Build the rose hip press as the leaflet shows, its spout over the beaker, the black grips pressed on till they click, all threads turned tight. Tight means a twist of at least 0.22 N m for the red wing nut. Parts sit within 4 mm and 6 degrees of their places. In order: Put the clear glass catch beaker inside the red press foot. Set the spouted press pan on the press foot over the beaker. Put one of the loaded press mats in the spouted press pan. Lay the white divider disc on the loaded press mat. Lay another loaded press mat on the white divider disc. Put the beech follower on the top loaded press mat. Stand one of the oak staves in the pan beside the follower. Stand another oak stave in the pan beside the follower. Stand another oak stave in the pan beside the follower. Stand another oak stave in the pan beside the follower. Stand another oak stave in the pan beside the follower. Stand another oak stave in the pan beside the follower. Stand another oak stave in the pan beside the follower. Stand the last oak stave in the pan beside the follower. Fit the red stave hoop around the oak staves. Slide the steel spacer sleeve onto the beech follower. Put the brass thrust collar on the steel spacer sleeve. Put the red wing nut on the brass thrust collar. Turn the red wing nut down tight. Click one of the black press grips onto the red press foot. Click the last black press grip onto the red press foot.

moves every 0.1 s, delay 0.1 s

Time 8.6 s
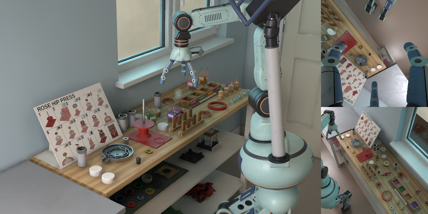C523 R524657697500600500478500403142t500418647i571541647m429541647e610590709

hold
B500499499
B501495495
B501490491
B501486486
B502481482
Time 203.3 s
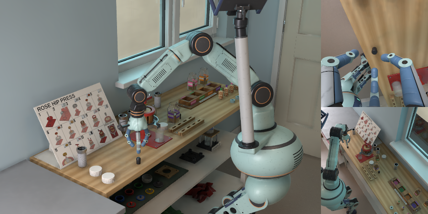C523 R478738695501600500490500600051t500452646i522513647m477513647e543624721

R500514500t500512500
Rt500512500
Rt500509500i499499500m501499500
Rt500505498i492495496m509495496
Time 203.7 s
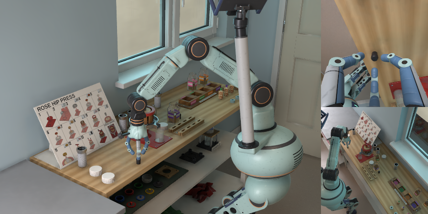C523 R478746695500600500489500599042t500465647i522513647m477513647e540627720

R500501501t500504500i501500500m500499500
R501508501t500505499i495497498m506497498
R502516501t500502501i504502502m496502502
R501518501
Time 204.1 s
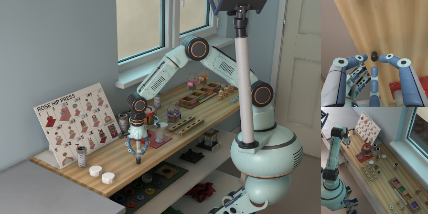C523 R478746696500600500489500599031t500473646i519511645m481511645e540628720

R500515500
R499508500
hold
R500500500
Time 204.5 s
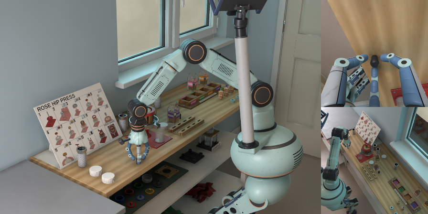C523 R478753696500600500489500599034t500474647i522512647m479512647e538631719

hold
Rt500505500i495497500m505497500
hold
Rt500505500i495497500
Rt500505500i495497500m505497500
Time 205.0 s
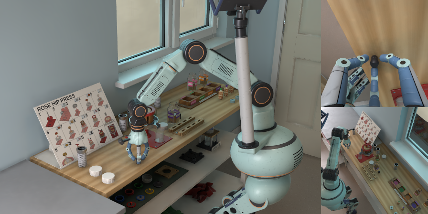C523 R478753696500600500489500599028t500478647i519511647m481511647e538631719

Rt500505500i495497500m505497500
Rt500505500i495497500m505497500
Rt500503500i499499499m501500499
Rt500508496i488493493m511494493
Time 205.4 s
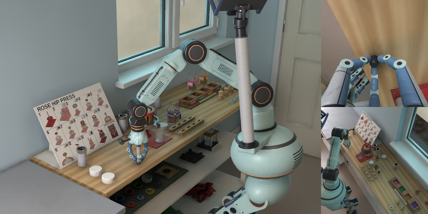C523 R478753696500600500489500599018t500482647i515508648m485508647e538631719

Rt500517491i478487485m522487486
Rt500523486i471483478m529483479
R500498500t500522487m528484480
R500488500500501500500i472484479
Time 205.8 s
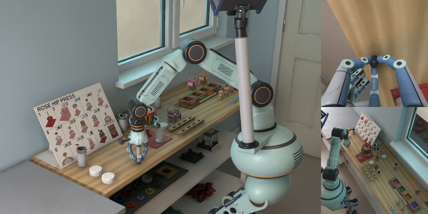C523 R478753696500600500489500599014t500484646i513507646m487507646e538631719

R500476502500503500500m526484481
R500462508500509500500
R500452515500515500500
R499450525500519500500
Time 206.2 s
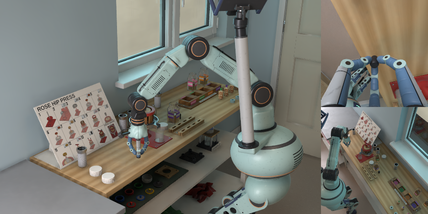C523 R478746697500600500493500600014t500484646i513507646m487508646e542625721

R498452534500523500500
R497457541500525500500
R497462545501526499500
R497464548501527499500
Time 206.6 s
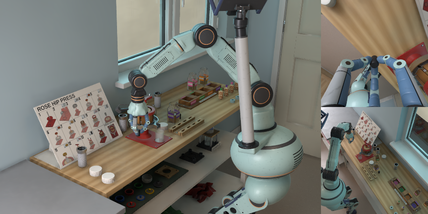C523 R477722711499600499529501596014t500484646i513507646m487507646e550615730

R497465549500528500500
R498466549500528500500
R497466549501528500500
R497468548501526499500
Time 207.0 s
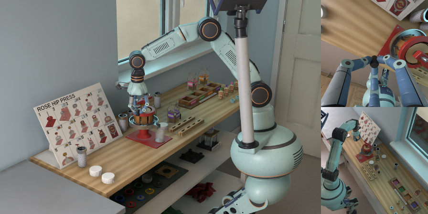C523 R476706733500600499566501575014t500484646i513507646m487507646e556610739

R497473545501524499500
R497485536501520500500
R498496525500514500500
R499501513500508500500
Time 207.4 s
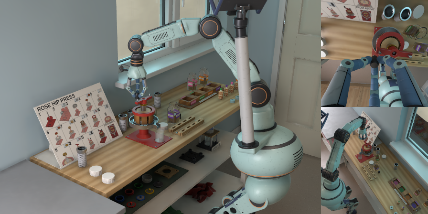C523 R474695752500600500589500546014t500484646i513507646m487507646e558610745

hold
R500500500501500500500
R500500499
Rt500525484i468482474m530482476
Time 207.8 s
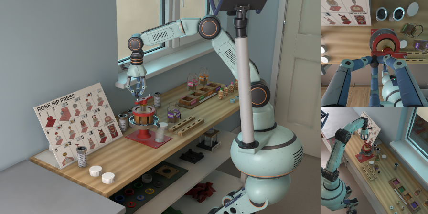C523 R474695756500600500592500540014t500484646i513507646m487507646e558610746

R500502500t500534474i459476458m540477460
R499505500t500535472i458476455m541476457
R499506500t500535473
R500505499i458475454
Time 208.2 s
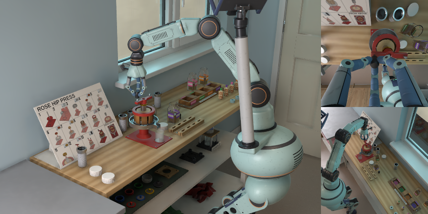C523 R474696756500600500592500540013t500485645i513508646m488508645e557610746

R500505500
R500505500
R500505500
R500505500
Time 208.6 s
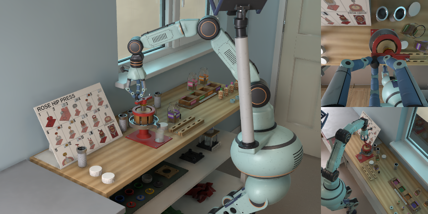C523 R474699756500600500592500540013t500486645i513508646m488508645e557611746

hold
hold
hold
R500504500
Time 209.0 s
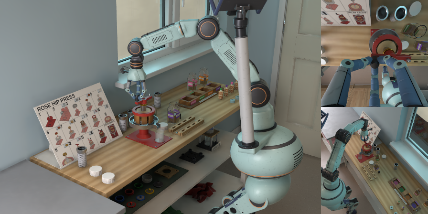C523 R474700756500600500592500540013t500486645i513508646m488508645e556611746

R500508500
R500509500
R500512500
hold
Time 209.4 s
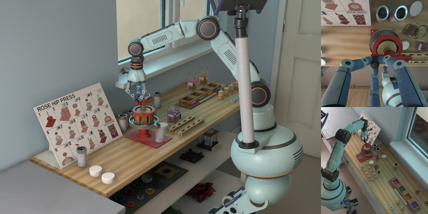C523 R474701756500600500592500540013t500486645i513508646m488508645e556611746

hold
Ri458475456m541475457
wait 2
R499507500
R499504500
R499501500
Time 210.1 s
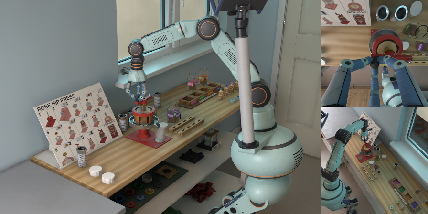C523 R474701756500600500592500540013t500486644i513508645m488508645e556611746

R499498500
hold
R500498500
hold
hold
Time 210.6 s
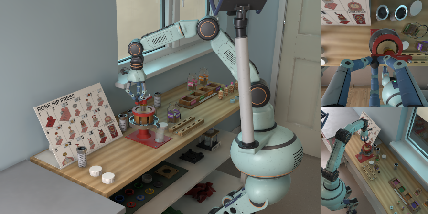C523 R474701756500600500592500540013t500486645i513508646m488508645e556611746

R500500500
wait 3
Rt500522486i470482477m529483477
Rt500504498i494496497m506496497
Rt500498500i501501500m499501500
Rt500497500i503502500m497502500
Rt500493500i507504500m493504500
Rt500491501i508504500m492504500
Rt500493501
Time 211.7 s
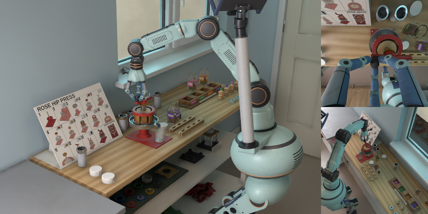C523 R474701756500600500592500540022t500481645i516510646m484510646e556611746

Rt500497501i503501500m496501501
R500495500
R500481501
R506473507500502500500
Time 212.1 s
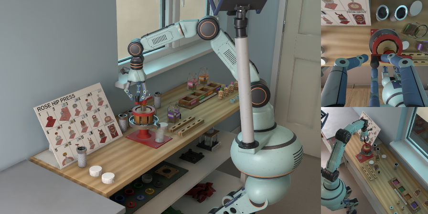C523 R474701756500600500592500540035t500475646i522513646m478513646e557611746

R518477521499505500500
R529488534498507501500
R534503540498507501500
R535513541499508501500
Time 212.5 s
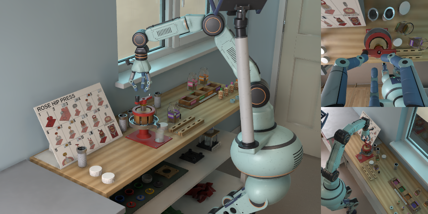C523 R481691764499600499594501534035t500475646i522513646m477513647e564606749

R535518542499508500500
R535519542499508500500
R535520542499508501500
R535520541498508501500
